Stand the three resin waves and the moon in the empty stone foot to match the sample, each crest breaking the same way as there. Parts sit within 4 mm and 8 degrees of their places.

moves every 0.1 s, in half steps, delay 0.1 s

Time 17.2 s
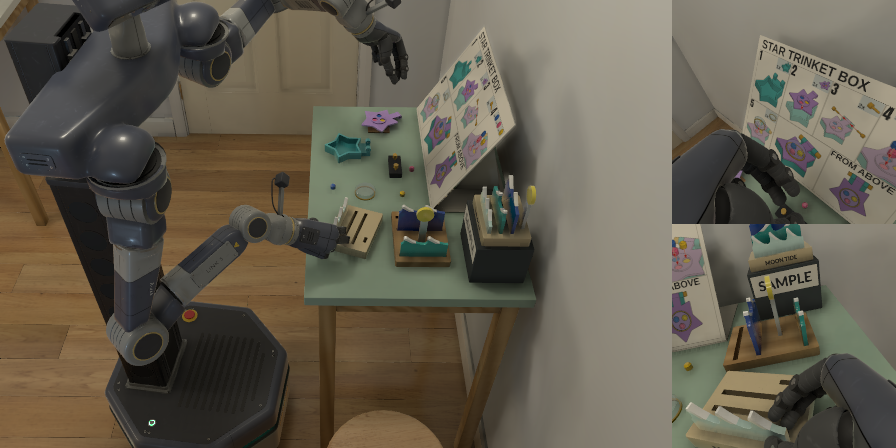C546 R501768502528568567593499462012t515533624i523560626m507561625r490543556l478541551e409760425 L536703561531588463450482416013t515467624i524440626m506439625r490460566l478461559e466680618

R497498497r500499504l500499504
R493488489i501500500r500497504l501499506
R489476477m499500500r500498504
R488462460l501499504
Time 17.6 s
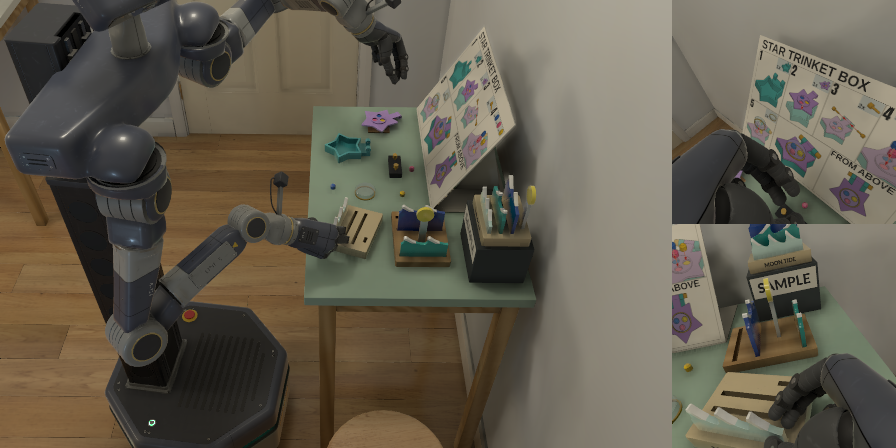C546 R500766501528568567593499462013t515533624i523561626m507561625r490540562l479539557e408760424 L536703561531588463450482416013t515467624i524440626m506439625r490460566l478461559e466680618

R490454444l500500502
R503450429500502500500r500501501
R518450417499506502500e492498497
R537456417497514503500e507514534
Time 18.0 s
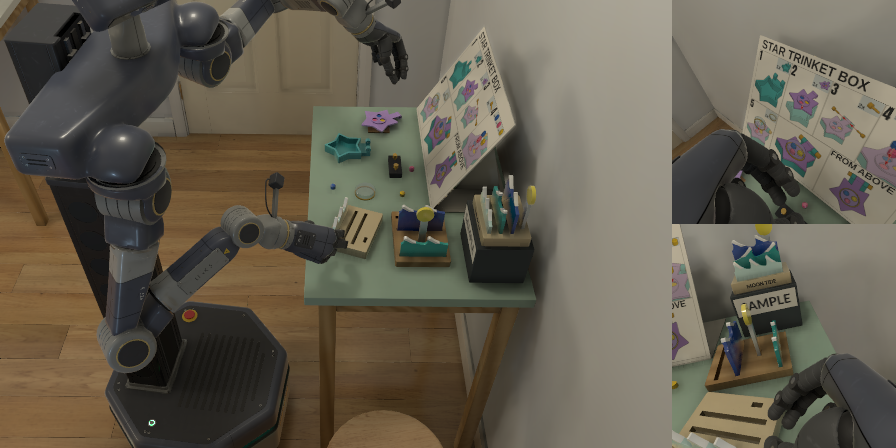C546 R500756488529568567592499461013t515533624i524561626m506561625r490540565l479539559e405757420 L535703561531588463450482416013t515467624i524440626m506439625r490460566l478461559e466680618

R551464424497522503500r500500501e523532586
R555476445496528505500e534538636 L498500499
R550488466496530507500e537526675
R545498486495532509500e536504673
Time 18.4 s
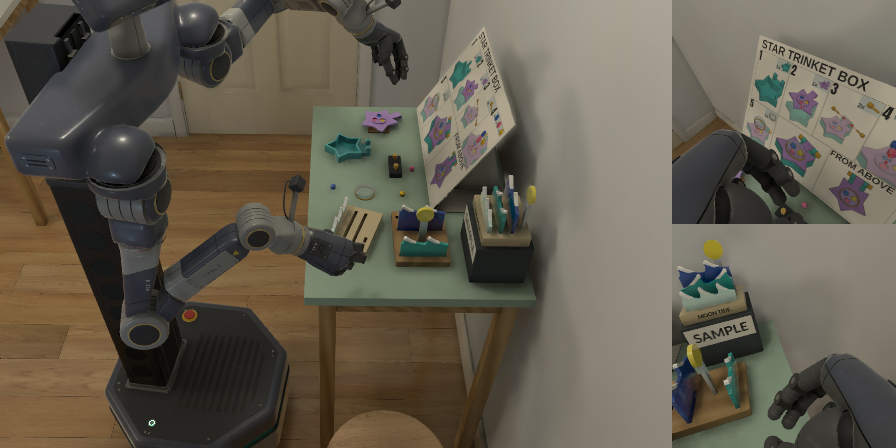C546 R513749472538572559583501444013t515533624i524561626m506561625r490540566l479539560e411764447 L536703561531588463450482416013t515467624i524440626m506439625r490460566l478461559e466680618

R543502498495536509500
R540502505494538506500
R535504514494536506500
R531504519496536507500
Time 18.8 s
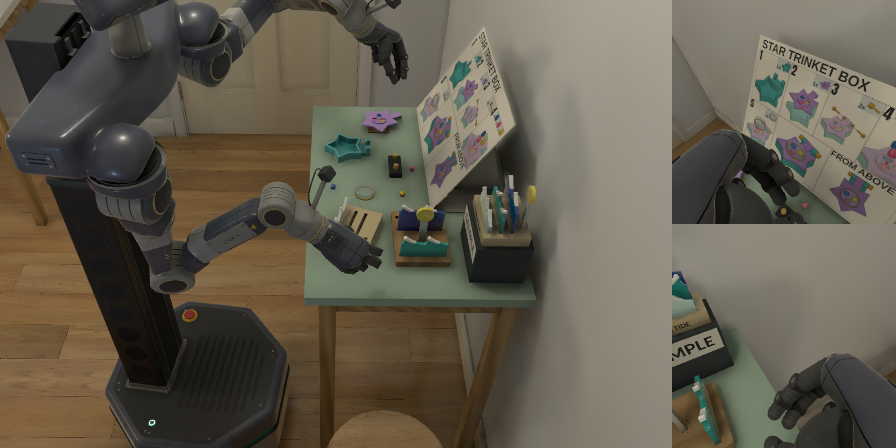C546 R522751473547576544565504424013t515533624i524561626m506561625r490540566l479539560e418760473 L536703561531588463450482416013t515467624i524440626m506439625r490460566l478461559e466680618

R528506522495536509500
R527508526493536508500
R526508530494536506500
R525508532496536507500
